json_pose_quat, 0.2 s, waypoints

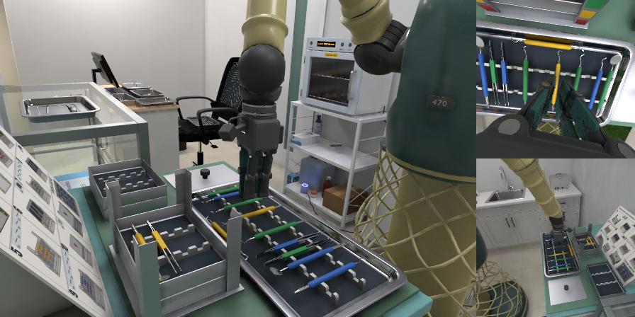R 669 -178 90, 2 0 -100, -37 -93 -1, 12. Camera 1109 223 375, -66 -67 -35, -72 69 3
{"arm": {"position": [0.669, -0.178, 0.090], "rotation": [0.002, -0.982, 0.188, -0.010], "gripper": 0.012}}

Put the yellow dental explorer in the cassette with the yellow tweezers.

{"arm": {"position": [0.663, -0.178, 0.062], "rotation": [0.003, -0.994, 0.106, -0.006]}}
